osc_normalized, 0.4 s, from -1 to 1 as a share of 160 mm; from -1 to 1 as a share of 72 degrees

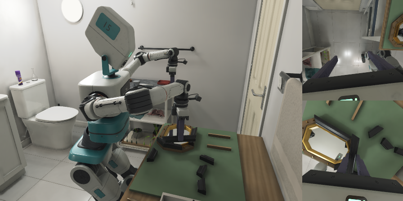R 446 -143 101, 1 -1 -100, 19 -98 1, 29. L 390 380 182, 0 0 -100, 0 -100 0, 124. Base. Camera 422 -1058 642, -12 93 -36, 99 12 -1

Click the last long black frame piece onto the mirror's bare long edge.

[-0.357, 0.548, -0.002, -0.002, 0.003, 0.557, 1.00, 0.000, 0.000, 0.000, 0.000, 0.000, 0.000, -0.94, 0.000, 0.000, 0.000]
